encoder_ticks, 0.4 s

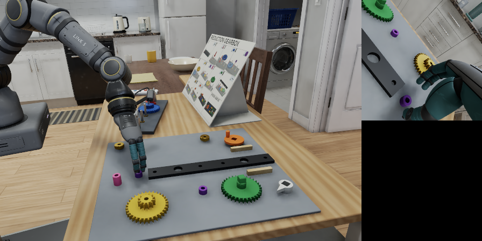R joints 28 44 -19 82 -28 35 73, 427 -419 47, 0 0 -100, -3 -100 0, 44, tips 13 11 105, 20 68 105, 5 68 105. Torso joints 470. Base. Camera 359 -946 363, 30 87 -39, 94 -34 -4
2364,2545,1832,2984,1730,2451,2877,44,13,11,105,20,68,105,5,68,105,470,0,0,2048

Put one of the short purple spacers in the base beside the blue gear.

2358,2576,1824,2984,1727,2425,2898,35,13,18,104,20,63,105,5,63,105,470,0,0,2048
